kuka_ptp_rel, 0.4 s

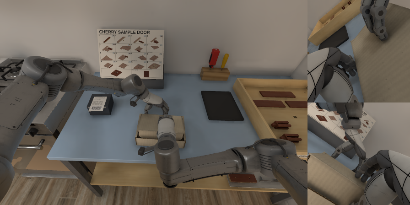R joints 47 28 -89 119 -16 -100 100, 534 -7 98, 43 -1 -90, 90 -2 43, 54, tips 13 17 134, 25 86 135, 6 87 135, -11 86 131. L joints 79 36 -111 67 -27 31 100, 662 32 50, 0 0 -100, -11 99 0, 77, tips 11 -4 133, 25 -99 136, 6 -98 135, -11 -98 131. Torso joints 767. Base. Camera 137 6 669, 71 5 -70, 7 -100 0

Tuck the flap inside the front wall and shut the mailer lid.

R: PTP_REL {A1 -0.70, A2 0.56, A3 4.42, A4 3.02, A5 9.77, A6 -0.11, A7 -2.81}
R: GRIP(73.0)
R: SET_thumb({thumb_x -2.1, thumb_y -12.5, thumb_z -0.4})
R: SET_index({index_x -0.3, index_y 6.6, index_z -0.1})
R: SET_middle({middle_x 1.1, middle_y 5.8, middle_z 0.0})
R: SET_ring({ring_x 0.0, ring_y 5.7, ring_z 0.0})
L: PTP_REL {A1 0.09, A2 0.08, A3 -0.05, A4 0.28, A5 -0.08, A6 -0.16, A7 0.15}
L: SET_thumb({thumb_x 0.2, thumb_y 1.0, thumb_z 0.7})
L: SET_index({index_x 0.9, index_y 1.4, index_z -0.4})
